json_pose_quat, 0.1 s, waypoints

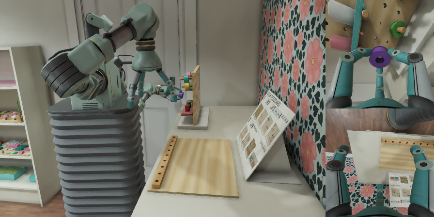R 305 -410 351, 0 0 -100, 57 82 0, 142, tips 0 -82 147, 71 41 147, -71 41 147. L 425 594 138, 95 -27 -16, -31 -70 -64, 43, tips 0 29 146, 25 -14 146, -26 -15 146. Base. Camera 388 -1193 530, -5 96 -26, 100 4 -5
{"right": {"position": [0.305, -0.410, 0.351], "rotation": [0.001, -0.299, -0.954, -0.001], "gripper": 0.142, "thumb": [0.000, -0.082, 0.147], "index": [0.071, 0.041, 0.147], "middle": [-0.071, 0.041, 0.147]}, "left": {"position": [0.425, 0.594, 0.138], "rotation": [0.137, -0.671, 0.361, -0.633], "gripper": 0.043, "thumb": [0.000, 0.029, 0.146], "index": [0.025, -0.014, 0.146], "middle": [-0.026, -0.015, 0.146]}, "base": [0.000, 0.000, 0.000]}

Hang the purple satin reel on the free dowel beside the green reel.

{"right": {"position": [0.304, -0.409, 0.351], "rotation": [0.001, -0.297, -0.955, -0.002]}, "left": {"position": [0.438, 0.617, 0.096], "rotation": [0.132, -0.654, 0.254, -0.700], "gripper": 0.028, "thumb": [0.000, 0.017, 0.141], "index": [0.012, -0.006, 0.140], "middle": [-0.013, -0.007, 0.141]}, "base": [0.000, 0.001, 0.001]}
